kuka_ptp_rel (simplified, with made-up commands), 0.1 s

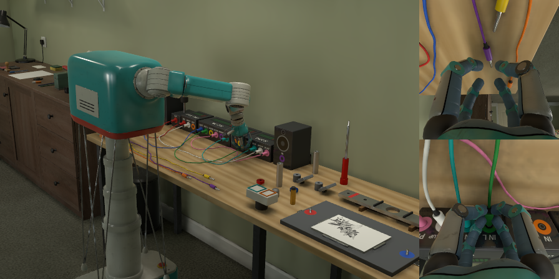R joints 70 42 -87 83 66 -60 16, 546 -199 798, 27 0 -96, 65 74 19, 13, tips 0 -12 122, 12 0 122, 0 15 123, -14 0 124. L joints 37 69 -71 142 50 -99 125, 236 337 821, 2 30 -95, -74 -64 -22, 28, tips 0 21 123, 21 0 123, 0 -21 123, -21 0 123. Torso joints 456. Base. Camera -1074 -1942 1611, 60 74 -31, 78 -63 0

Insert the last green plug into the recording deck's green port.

R: PTP_REL {A1 0.07, A2 -0.06, A3 0.06, A4 -0.19, A5 0.14, A6 -0.02, A7 -0.18}
R: GRIP(0.0)
R: SET_index({index_x -1.1, index_y 0.0, index_z -0.1})
R: SET_middle({middle_x 0.0, middle_y -0.9, middle_z -0.9})
R: SET_ring({ring_x 0.9, ring_y 0.0, ring_z -1.0})
L: GRIP(28.8)
